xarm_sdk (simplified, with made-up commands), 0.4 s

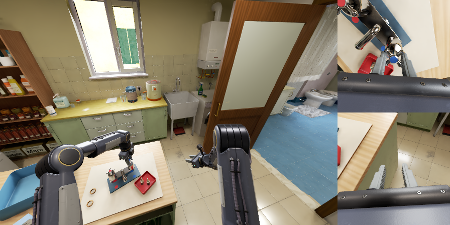R 561 -225 140, 64 43 -64, 56 -83 0, 34. L 602 191 141, 0 0 -100, 96 -29 0, 30. Base. Camera 64 -12 822, 85 -12 -51, -13 -99 0
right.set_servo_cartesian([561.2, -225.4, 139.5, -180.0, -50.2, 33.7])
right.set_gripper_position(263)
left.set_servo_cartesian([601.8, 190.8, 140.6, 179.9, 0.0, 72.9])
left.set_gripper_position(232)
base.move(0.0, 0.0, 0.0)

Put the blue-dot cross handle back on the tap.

right.set_servo_cartesian([561.1, -225.4, 139.5, -180.0, -50.2, 33.8])
left.set_servo_cartesian([601.5, 190.1, 133.7, 179.9, 0.0, 72.8])
left.set_gripper_position(1)
